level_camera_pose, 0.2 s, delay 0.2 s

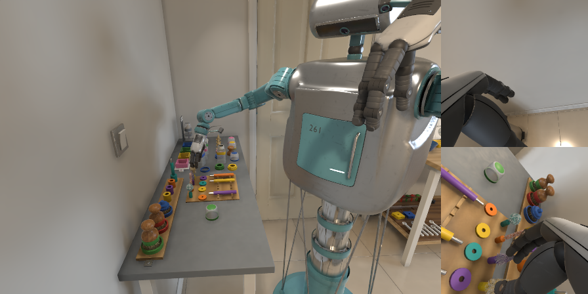R -136 462 978, -17 97 18, -31 12 -94, 38, tips 15 20 125, 24 74 126, 7 73 126. L 220 78 305, 0 100 0, 82 0 57, 96, tips 15 12 123, 21 -106 124, 4 -106 125. Base. Camera 570, -2 37 93, 100 5 0
R466615495483597518469512406038t500500500i500500500m500500500 L555520326500600500582500557096t500500500i500500500m500500500 B500500500

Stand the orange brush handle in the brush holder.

R475619497509599509481511402039
